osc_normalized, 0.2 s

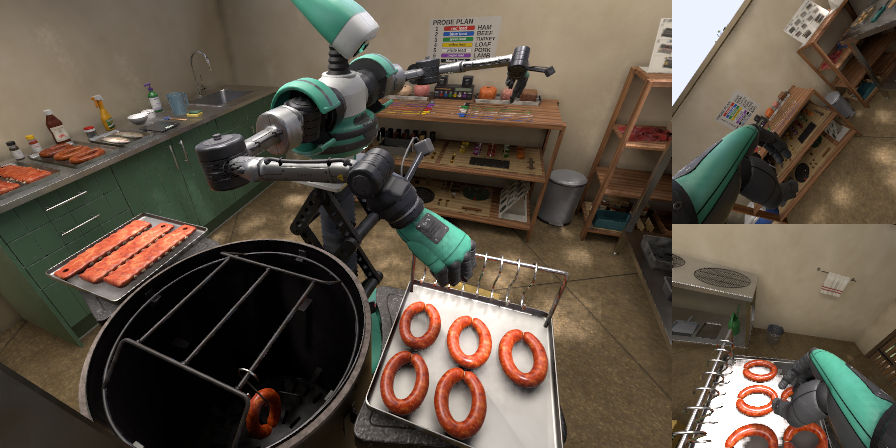R 488 -483 1176, 11 33 -94, 96 -28 1, 5, tips 15 32 124, 16 61 126, 6 43 74, -10 40 66, -22 39 59. L 451 608 1192, -16 28 -95, -14 -95 -26, 31, tips 15 -24 125, 23 -70 126, 6 -70 125, -10 -40 66, -21 -39 60. Base. Camera 552 -934 1566, -44 70 -56, 86 50 -6

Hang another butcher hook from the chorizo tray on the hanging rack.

[0.223, 0.177, 0.073, -0.013, 0.005, 0.243, 0.89, 0.000, 0.000, 0.000, 0.000, 0.000, 0.000, 0.000, 0.000, 0.000, 0.000, 0.000, 0.000, 0.000, 0.000, 0.000, 0.000, 0.000, 0.000, 0.000, 0.000, 0.000, 0.36, 0.000, 0.000, 0.000, 0.000, 0.000, 0.000, 0.000, 0.000, 0.000, 0.000, 0.000, 0.000, 0.000, 0.000, 0.000, 0.000, 0.000, 0.000]
